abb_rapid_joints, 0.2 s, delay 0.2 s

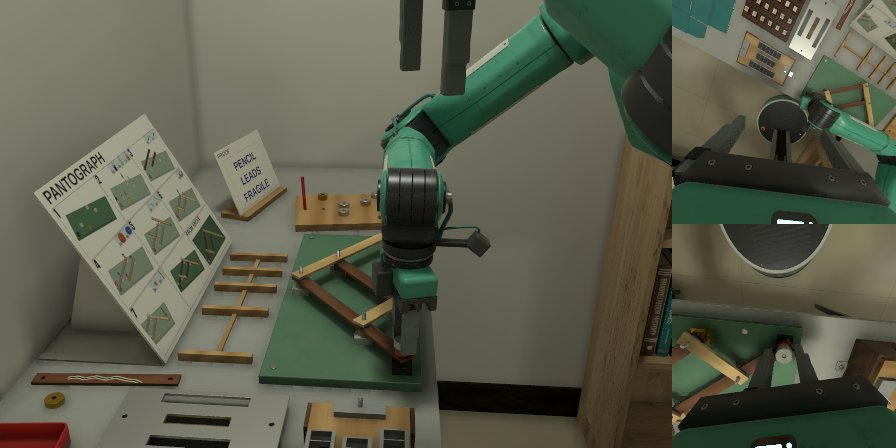R joints 44 24 -71 107 -130 99 74, 464 -52 847, 0 -1 -100, 3 100 -1, 31. L joints 91 26 -65 108 100 -114 85, 493 74 1237, 0 0 -100, 0 -100 0, 110. Torso joints 718. Base. Camera 723 698 1361, -20 -90 -40, -98 21 0
T_ROB_R: MoveAbsJ [44.5,24.3,-71.0,107.2,-130.5,98.6,74.2], vmax, fine, tool0;
T_ROB_R: g_MoveTo 30.7;
T_ROB_L: MoveAbsJ [91.3,25.8,-65.0,108.3,99.7,-113.9,84.7], vmax, fine, tool0;
T_ROB_L: g_MoveTo 110.0;
Set_torso [717.7];
Set_base [0.0,0.0,0.0];

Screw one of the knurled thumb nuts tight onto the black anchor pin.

T_ROB_R: MoveAbsJ [51.7,26.0,-79.4,107.0,-125.1,93.0,33.7], vmax, fine, tool0;
Set_base [0.1,0.0,0.0];
